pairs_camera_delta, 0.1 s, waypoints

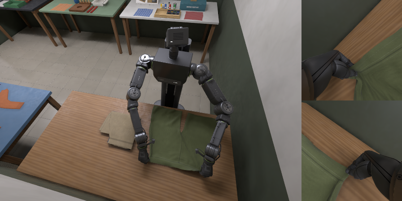R -18 417 954, 28 57 77, -11 82 -56, 0, tips 12 39 103, 20 37 104, 4 44 107, -11 38 102, -23 40 92. L 336 474 898, 4 57 82, 23 -80 55, 0, tips 13 -33 106, 20 -42 106, 2 -40 106, -11 -38 102, -23 -40 92. Base. Camera 1045, -4 -57 -82

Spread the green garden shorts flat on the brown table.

R: position x=+0 y=+1 z=+1 rotation rx=-0.7 ry=-0.2 rz=+0.4 thumb thumb_x=+1 thumb_y=-8 thumb_z=+0 index index_x=-1 index_y=+10 index_z=+2 middle middle_x=-1 middle_y=+11 middle_z=-1 ring ring_x=-2 ring_y=+17 ring_z=+2 little little_x=-4 little_y=+15 little_z=+2 | L: position x=+0 y=+0 z=+0 thumb thumb_x=+1 thumb_y=+1 thumb_z=-1 index index_x=-1 index_y=-8 index_z=+1 middle middle_x=+0 middle_y=-11 middle_z=+1 ring ring_x=-1 ring_y=-16 ring_z=+2 little little_x=-4 little_y=-15 little_z=+3 | base forward=+1 left=+0 turn_left=+0.0
